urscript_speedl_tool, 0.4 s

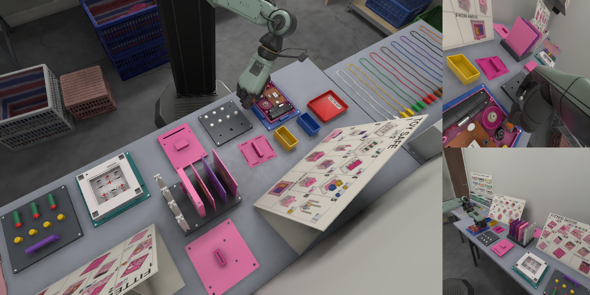R 122 708 536, 1 100 1, -65 1 -76, 7, tips 22 37 128, 24 75 131, 8 52 89, -13 49 79. Base. Camera 770, 1 89 45, 100 -1 0

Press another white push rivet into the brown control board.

speedl(in_tool([-0.082, 0.112, 0.056, 0.00, -0.03, -0.48]), a=5)
rq_move(239)
set_thumb([0.000, 0.000, 0.000])
set_index([0.000, 0.000, 0.000])
set_middle([0.000, 0.000, 0.000])
set_ring([0.000, 0.000, 0.000])
set_base([0.000, 0.000, 0.000])
